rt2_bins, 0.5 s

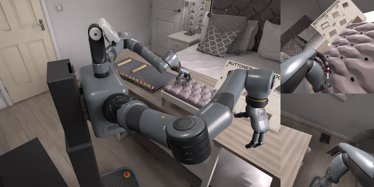R 515 -393 243, 2 45 -89, 0 -89 -45, 96, tips 17 -13 122, 29 102 125, 6 107 124, -18 107 121. L 579 123 149, 1 0 -100, -100 -8 -1, 7, tips 17 -30 107, 25 -61 109, 6 -45 64, -14 -43 57. Base. Camera -56 -713 767, 31 77 -56, 92 -38 -2

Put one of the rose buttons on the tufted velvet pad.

0 128 128 128 128 128 128 0 128 128 128 128 128 128 128 128 128 128 128 128 128 127 123 128 128 128 255 128 128 128 128 128 128 128 128 128 128 128 128 128 128 128
